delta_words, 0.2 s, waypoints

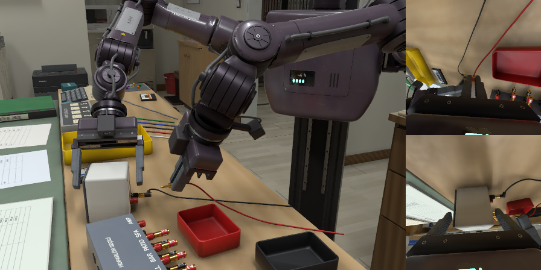R -175 303 633, 10 71 -70, 99 0 13, 102. L -45 295 610, -39 86 33, 17 42 -89, 8. Camera 368, 0 32 95, 100 0 0

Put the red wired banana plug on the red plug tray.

R up 1 away 1 L right 16 up 8 near 20 tipnear 5 cw 1 tipright 5 close 8
